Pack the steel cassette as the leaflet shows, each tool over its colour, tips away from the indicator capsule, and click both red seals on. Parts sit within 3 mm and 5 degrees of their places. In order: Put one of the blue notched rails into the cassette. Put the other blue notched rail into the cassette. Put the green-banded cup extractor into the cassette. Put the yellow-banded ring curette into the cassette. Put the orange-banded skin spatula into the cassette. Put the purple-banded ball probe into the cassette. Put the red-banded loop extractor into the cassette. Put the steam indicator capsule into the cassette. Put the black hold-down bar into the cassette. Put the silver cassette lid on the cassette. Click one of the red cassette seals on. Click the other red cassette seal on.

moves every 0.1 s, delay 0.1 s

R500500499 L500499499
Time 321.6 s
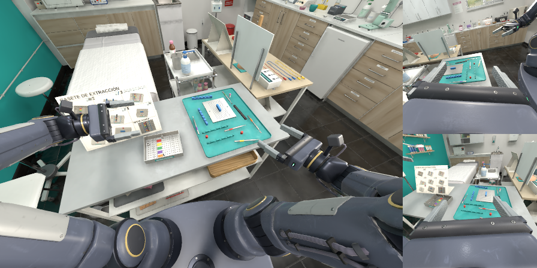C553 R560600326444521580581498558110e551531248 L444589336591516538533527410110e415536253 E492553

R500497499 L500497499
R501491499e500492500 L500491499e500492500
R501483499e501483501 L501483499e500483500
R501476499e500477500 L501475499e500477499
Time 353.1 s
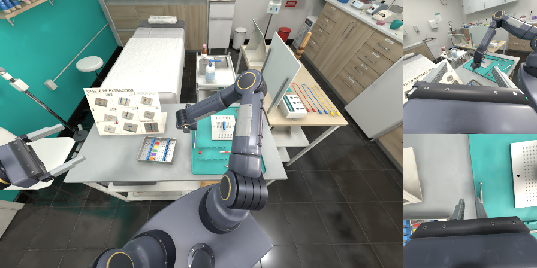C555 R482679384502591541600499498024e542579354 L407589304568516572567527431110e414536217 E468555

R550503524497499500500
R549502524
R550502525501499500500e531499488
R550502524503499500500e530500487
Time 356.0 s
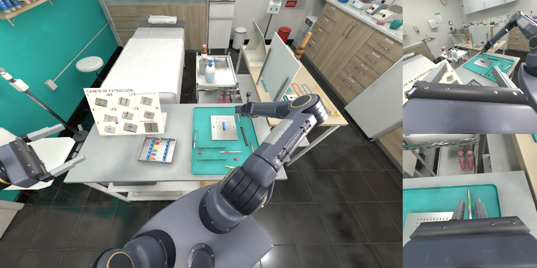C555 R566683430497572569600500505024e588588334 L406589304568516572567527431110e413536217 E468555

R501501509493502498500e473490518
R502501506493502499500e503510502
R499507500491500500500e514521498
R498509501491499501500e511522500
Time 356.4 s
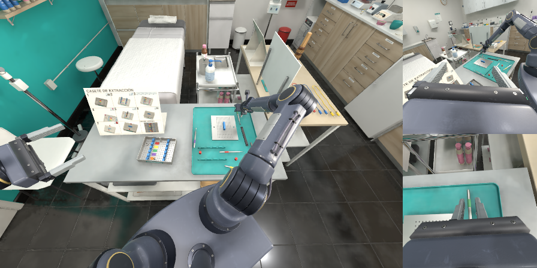C555 R566685432499579561600499504024e580585340 L407589304568516572567527431110e414536217 E468555

R497512503490500500500e504523505
R498515503491500500500
R498516501494500500500
R500513499
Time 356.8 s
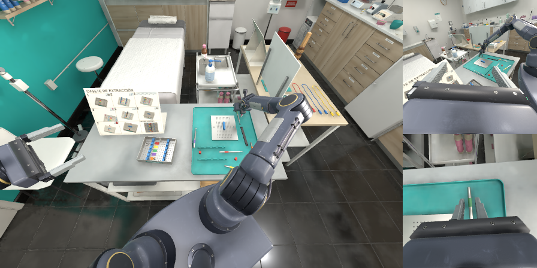C555 R565691433498587550600500505024e582595341 L406589304568516572567527431110e413536217 E468555

R500507499
R500503499
hold
hold
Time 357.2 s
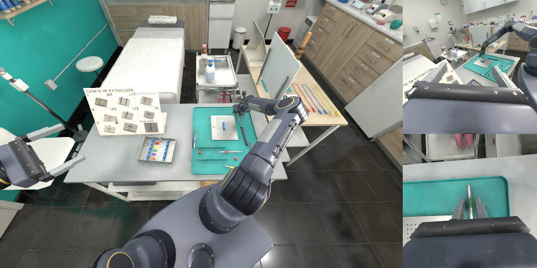C555 R565695433498588548600500504024e582598343 L407589304568516572567527431110e413536217 E468555

R499499499500500500476
hold
R500499499
hold
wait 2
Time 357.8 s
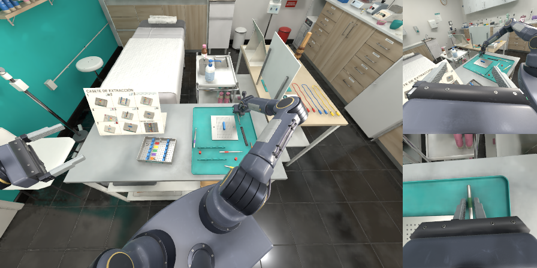C555 R565695433498588548600500504012e582598343 L407589304568516572567527431110e413536217 E468555

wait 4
R499499499
R498498499
hold
hold
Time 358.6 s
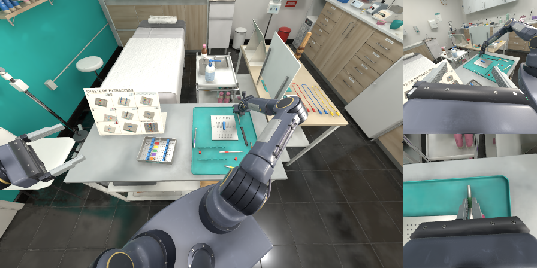C555 R564695433498588548600500504009e581598343 L406589304568516572567527431110e413536217 E468555

hold
R500488498
R499476498
R492464495500497500500
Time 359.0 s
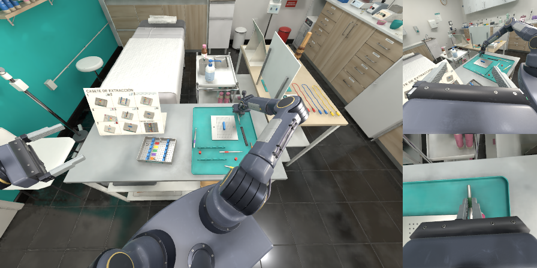C555 R564692433498588548600500504009e581597342 L406589304568516572567527431110e413536217 E468555

R482462489500494500500
R469468482500491500500
R459479476500488500500
R452489473500486500500
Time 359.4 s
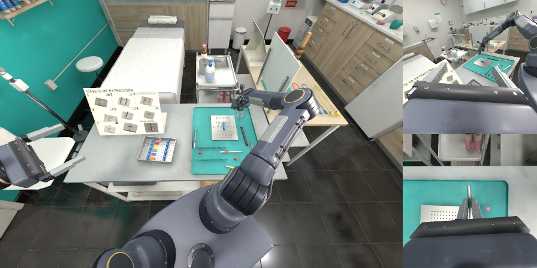C555 R555679428493587548599500514009e582586339 L407589304568516572567527431110e413536217 E468555

R450495472500485500500
R449498471499485500500
R449499471499485500500
R448499471500484500500
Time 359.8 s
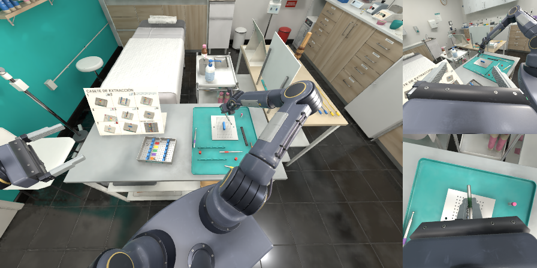C555 R535677417484588545594499534009e578578337 L407589304568516572567527431110e413536217 E468555

R448500470500484500500
R448499470500485501500
R448499470500485501500
R449499470500485500500
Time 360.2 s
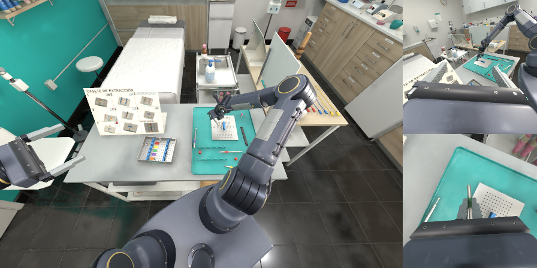C555 R514677405474587541584500554009e572575340 L407589304568516572567527431110e413536217 E468555

R449499470500484500500
R449499470500484500500e484504511
R450499470499485500500e484506512
R448499469499484500500e481507513
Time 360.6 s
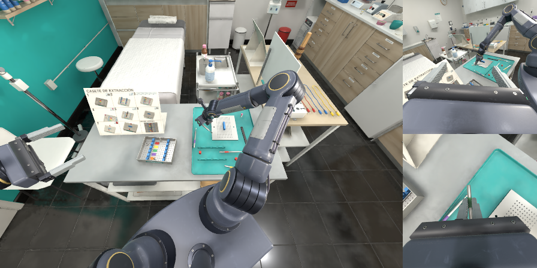C555 R493677393466588534570499571009e565574343 L407589304568516572567527431110e414536217 E468555

R450499470500485500500e478507513
R449499469500484501500
R450499470500485501500
R449499469500484500500
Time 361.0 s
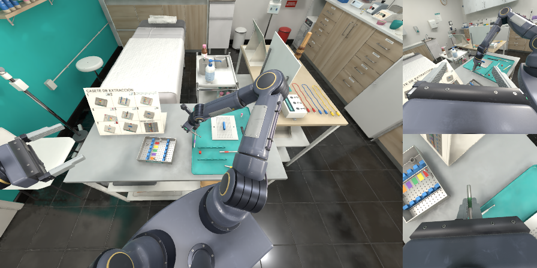C555 R472677381459588525553500585009e557576348 L407588304568516572567527431110e414536217 E468555

R451499470500485500500
R449499469500484500500
R452499471500485500500e468515512
R450499469500485500500e465516511
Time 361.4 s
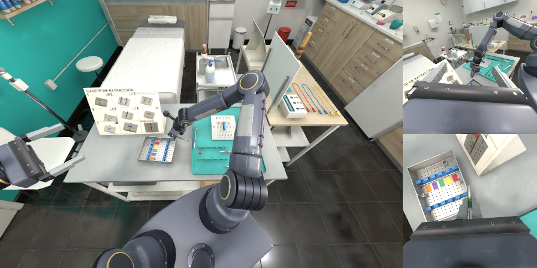C555 R452677369455588516533500594009e544580353 L407588304568516572567527431110e414536217 E468555

R452499471500486501500e465516509
R455503472500486501500e465517507
R461506476500487500500e469519506
R475510484500492500500
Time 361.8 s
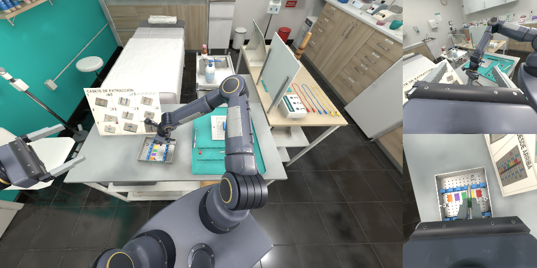C555 R433678357452588506514500599009e530587357 L407589304568516572567527431110e414535217 E468555

R487511491500496501500
R497509497
R500504499
hold
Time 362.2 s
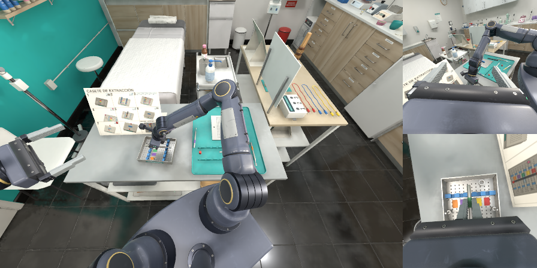C555 R427682354452587504508500600009e523592358 L407589304568516572567527431110e414536217 E468555

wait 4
R502500499
hold
hold
hold
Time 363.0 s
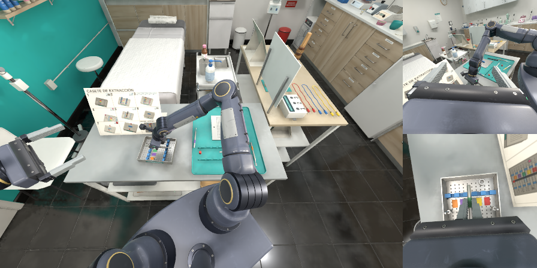C555 R427683354452587504508500600009e523592358 L407589304568516572567527431110e414536217 E468555

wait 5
R500501500501499499500
R500503500
R500507500
R501510499
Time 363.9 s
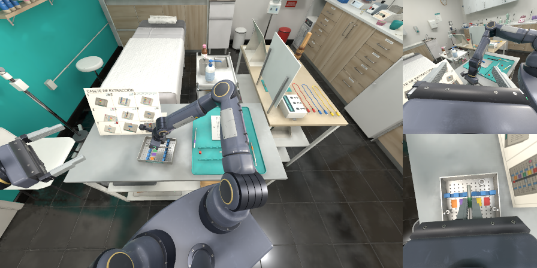C555 R427684354452588504507499600009e523592358 L407589304568516572567527431110e414536217 E468555

R501512499
R501511499
R501511500
R501511500
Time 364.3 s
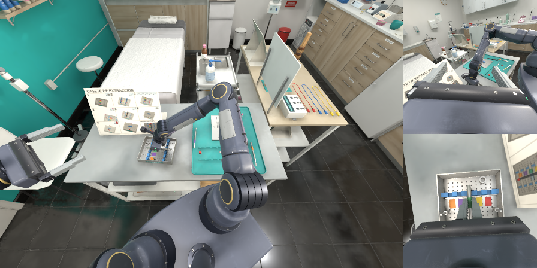C555 R427689354452588504507499600009e521595359 L407589304568516572567527431110e414536217 E468555

R501507500
R501503499
hold
R501500499
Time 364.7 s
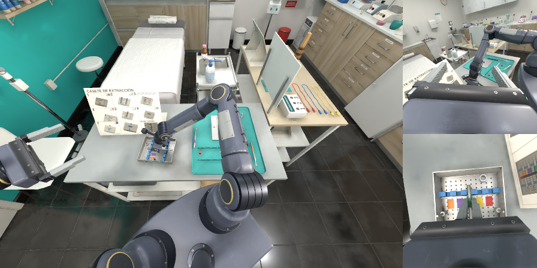C555 R427692354452588504507499600009e521597359 L407589304568516572567527431110e414536217 E468555

hold
hold
R500499499500500500510
R500499499500500500506
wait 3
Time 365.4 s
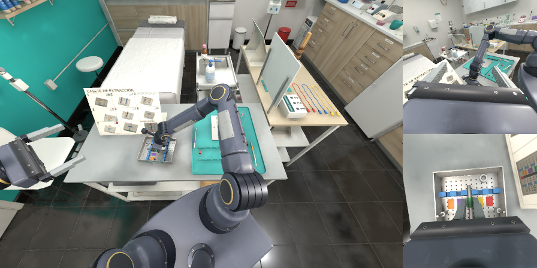C555 R427692354453588504507499600019e520597359 L407589304568516572567527431110e414536217 E468555

hold
R501494499
R501484499
R503472499
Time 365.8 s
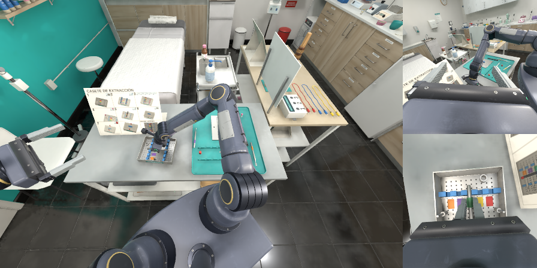C555 R427691354453588504507500600015e521597359 L407589304568516572567527431110e414536217 E468555

R505464499
R516465496500501502500
R530474492500501503500
R543485489500502504510e541479492
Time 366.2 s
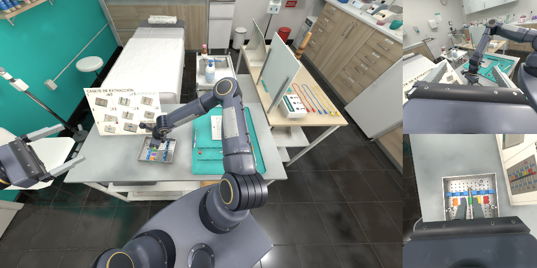C555 R430678353452587504508499600015e526588357 L407589304568516572567527431110e414536217 E468555

R549495487500502505500e544484491
R551502487500502505500e545489490
R552504486500502505500e548495489
R553504486501502505500e554502487
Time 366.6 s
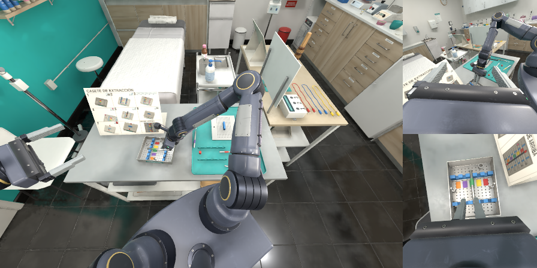C555 R448675349446584506510500599025e543580354 L407589304568516572567527431110e414536217 E468555

R553504486501502505500e558507484
R553504486500502504500e559509479
R553504486500501504500
R551504487501501505500
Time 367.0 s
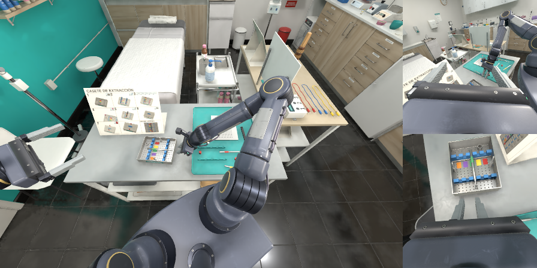C555 R470677344441580508514500599025e567582347 L407589304568516572567527431110e414536217 E468555

R552504487501502505500
R553503486501502505500
R553504486501502505500
R551504487500502505500
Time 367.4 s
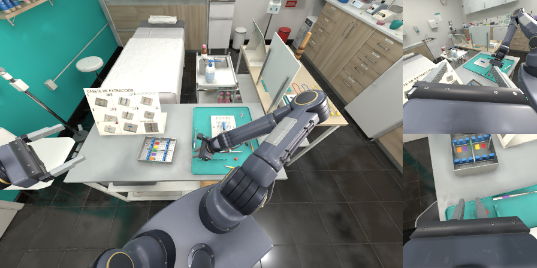C555 R492678339436576511516499599025e589583330 L406589304568516572567527431110e413536217 E468555

R552504487500502505500
R553504487501502504500
R553504486501502504500
R552503487501502505500
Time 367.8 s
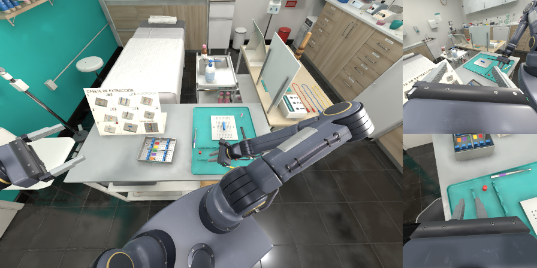C555 R513680334431571513519500598025e598576311 L406589304568516572567527431110e413536217 E468555

R551503487501502505500
R551504487501502505500
R552504487500502505500
R545503489500501504500
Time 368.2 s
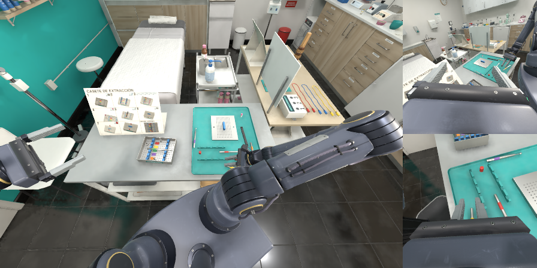C555 R534681329427566517522499598025e600571299 L406589304568516572567527431110e413536218 E468555

R536503491501501503500
R525502493501501502500
R515501496
R506500498e498500504
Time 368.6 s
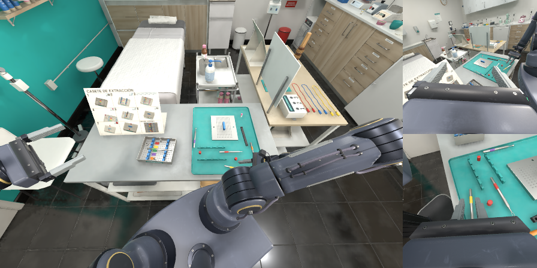C555 R550683325424562519524500597025e602571294 L406589304568516572567527431110e413536218 E468555

R502500500500500500500
hold
hold
hold
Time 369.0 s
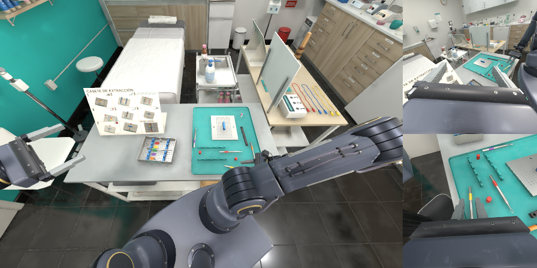C555 R552682325424562519524500597025e601571294 L406589304568516572567527431110e413536217 E468555

hold
hold
R499500499
R498500499
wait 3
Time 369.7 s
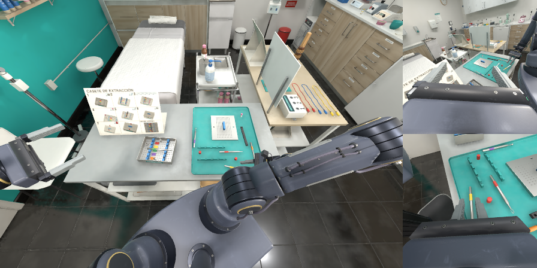C555 R551683325424562519524500597025e601571294 L406589304568516572567527431110e413536217 E468555

R496503501
R491506502
R488510504
R487513504
R489515503
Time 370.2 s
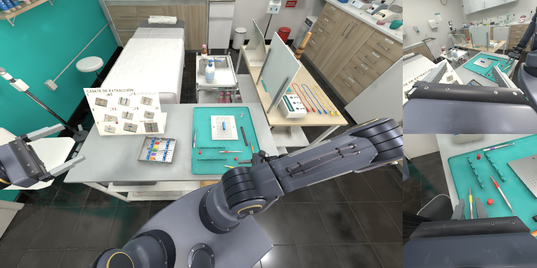C555 R548685326424562519524500597025e603574296 L406589304568516572567527431110e413536217 E468555

R492515501
R496515500500500500500
R498513500
R500509500
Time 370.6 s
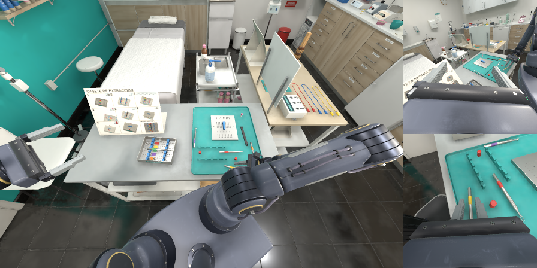C555 R545691327423561519524500597025e606581298 L406589304568516572567527431110e413536217 E468555

R500505500
hold
hold
R500500499500500500475
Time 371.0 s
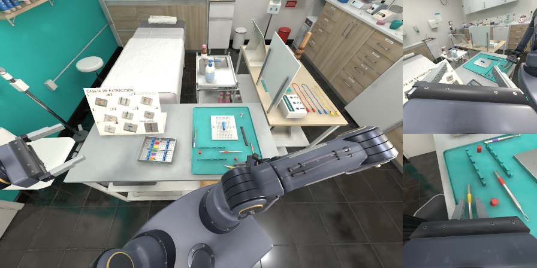C555 R545694327423562519524500597025e607584298 L406589304568516572567527431110e413536217 E468555

hold
hold
hold
hold
hold
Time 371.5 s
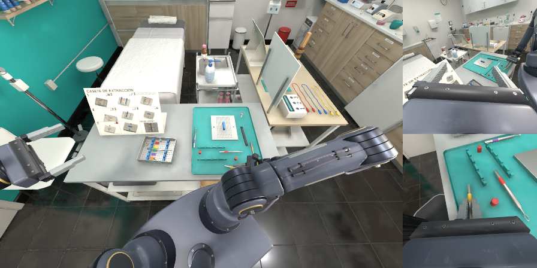C555 R545694327423561518523500597009e607584298 L406589304568516572567527431110e413536217 E468555

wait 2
R499488499
R498476500
R491465502
R481462505500499500500
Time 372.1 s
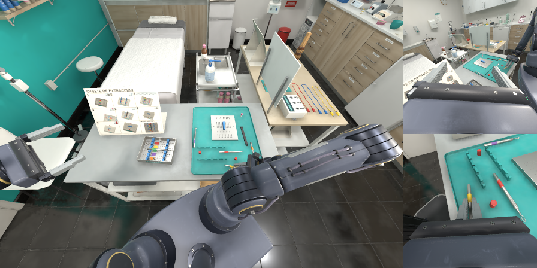C555 R545690327423562519524500597009e605579298 L406589304568516572567527431110e413536217 E468555

R467468509
R456479513500498501500e492491510
R449490515500498501500
R446495516501498500500
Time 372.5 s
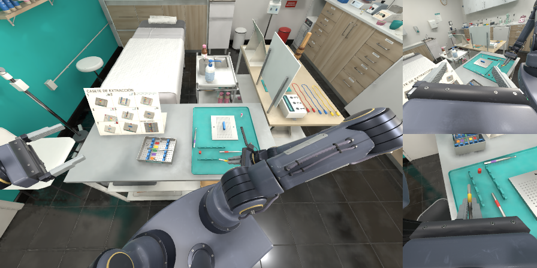C555 R533678330423562517522500598009e599569300 L406589304568516572567527431110e413536217 E468555

R446498516501498500500
R446499515500498500500
R446500515500498500500
R447499516500498500500
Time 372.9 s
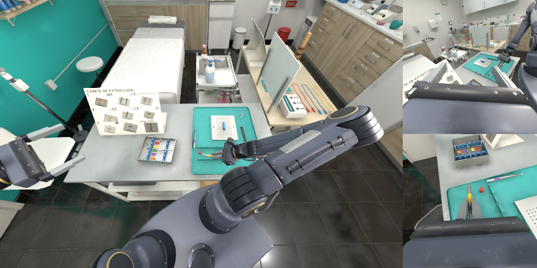C555 R510677337423562515519500598009e600578311 L406589304568516572567527431110e413536217 E468555

R445499516501498500500
R446499516501498500500
R446499516500498500500
R447499516500498500500
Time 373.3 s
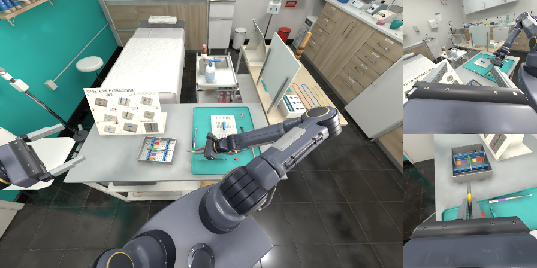C555 R488677343422562512516500599009e596594327 L406589304568516572567527431110e413536217 E468555

R446499516
R447499516501498500500
R445499516
R447499516500498500500
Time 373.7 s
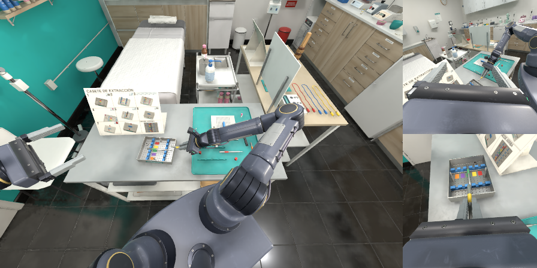C555 R466677350422562510513500599009e582606344 L406589304568516572567527431110e413536217 E468555

R446499516500498500500
R447499516500498500500
R451503514501498500500
R459506512
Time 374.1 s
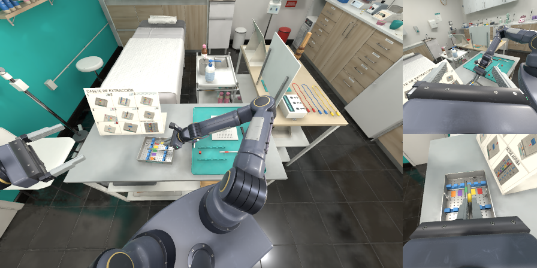C555 R444677356422562507509500600009e560607356 L407589304568516572567527431110e414536217 E468555

R473510508500499501500
R486512504
R497509502
R500505500
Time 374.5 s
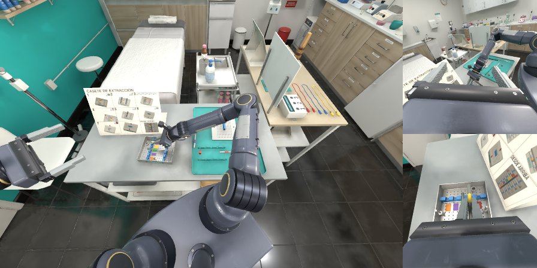C555 R431681360421562506508500600009e547609360 L407589304568516572567527431110e414536217 E468555

R501501500
hold
hold
hold
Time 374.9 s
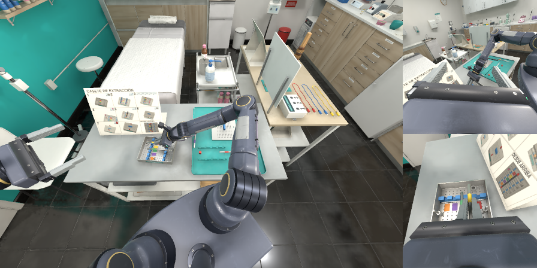C555 R431682360421561506508500600009e547611360 L407589304568516572567527431110e414536217 E468555

hold
hold
R501499498
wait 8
R501501500501500500500
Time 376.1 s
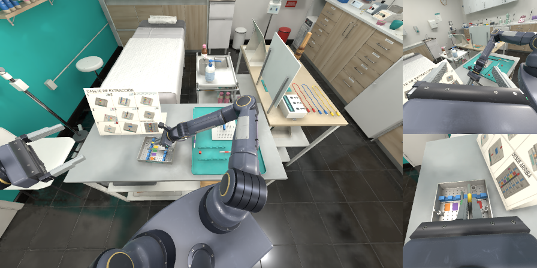C555 R431682360421562506508500600009e547611360 L407589304568516572567527431110e414536217 E468555

R500503500
R500507500
R500510499
R501512499
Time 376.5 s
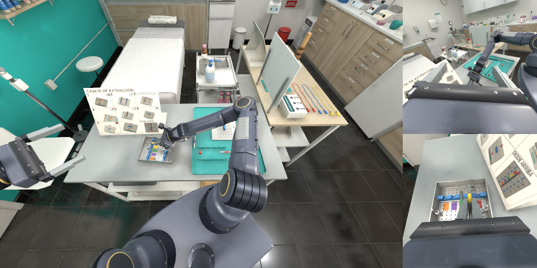C555 R431684360421562506508499600009e547613360 L407589304568516572567527431110e414536217 E468555

R501512499
R501512499
R501511499
R501507500
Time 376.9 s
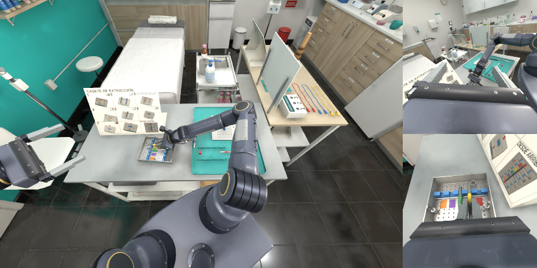C555 R431690360421561506508500600009e547619360 L407589304568516572567527431110e414536217 E468555

R500503499
R500501499
hold
hold
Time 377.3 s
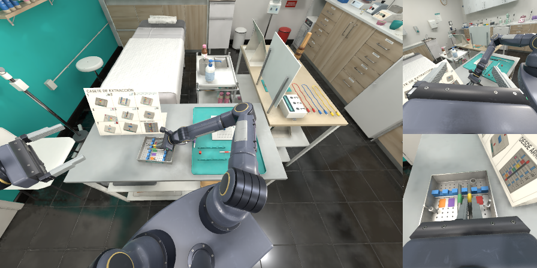C555 R431691360421561506508499600009e547621360 L407589304568516572567527431110e414536217 E468555

R501499500500500499510
R501499500500500499506
hold
hold
R500497499
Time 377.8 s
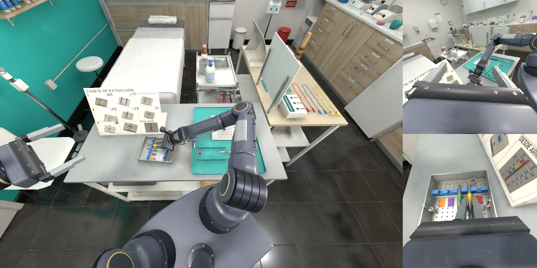C555 R431691360422562506508500600016e547620360 L407589304568516572567527431110e414536217 E468555

R500489499
R501478499
R503466498500501501500
R508461497500503500500e513475497
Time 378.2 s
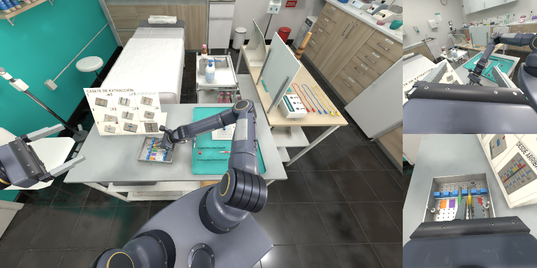C555 R431687360422562506508499600015e547616360 L407589304568516572567527431110e414536217 E468555

R524469496500507500500
R539479495500511499510
R551491495500514500500
R554497494500515500500
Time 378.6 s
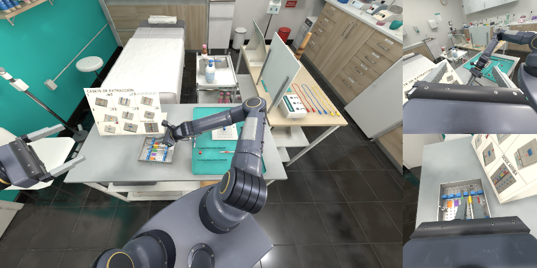C555 R440675359423562514517499599015e559612357 L407589304568516572567527431110e414536217 E468555

R556502494500516500500
R557503493500517499500
R556504493499517499500e549523460
R556504493499517499500e546518456
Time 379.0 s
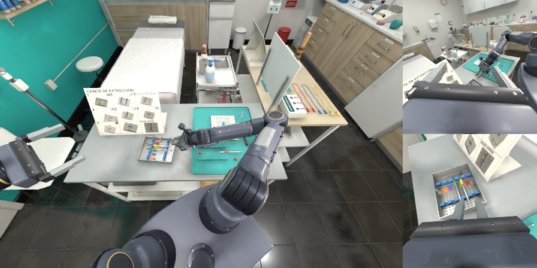C555 R462675357428563530538499592025e581622345 L407589304568516572567527431110e413536217 E468555

R558504493499517499500e545513450
R558504493500516499500e543507445
R557505493500516499500e537504442
R557504493500517499500
